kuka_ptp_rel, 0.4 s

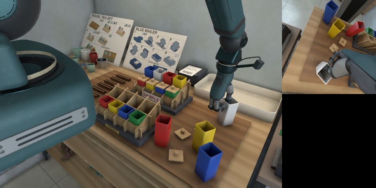R joints 6 65 76 39 -168, 658 -88 101, 57 -19 -80, -76 26 -60, 0, tips 19 55 118, 23 66 102, 4 68 109. Torso joints 748. Base. Camera 19 -326 498, 57 64 -51, 75 -67 0

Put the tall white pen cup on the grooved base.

PTP_REL {A1 -0.01, A2 -3.19, A3 1.50, A4 1.73, A5 0.01}
GRIP(0.5)
